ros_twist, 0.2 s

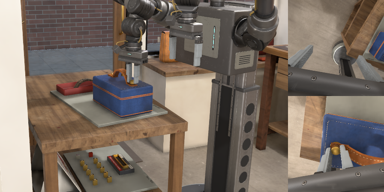R 503 13 150, 0 0 -100, 33 -94 0, 21. L 505 311 292, 0 0 -100, 0 -100 0, 110. Base. Camera 1416 1322 586, -57 -77 -30, -81 59 2

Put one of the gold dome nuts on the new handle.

right_twist: {linear: {x: 0.000, y: 0.000, z: 0.000}, angular: {x: -0.01, y: -0.01, z: 0.31}}
right_gripper: {position: 0.036}
left_twist: {linear: {x: 0.000, y: 0.000, z: 0.000}, angular: {x: 0.00, y: 0.00, z: 0.00}}
left_gripper: {position: 0.110}
cmd_vel: {linear: {x: 0.000, y: 0.000}, angular: {z: 0.00}}
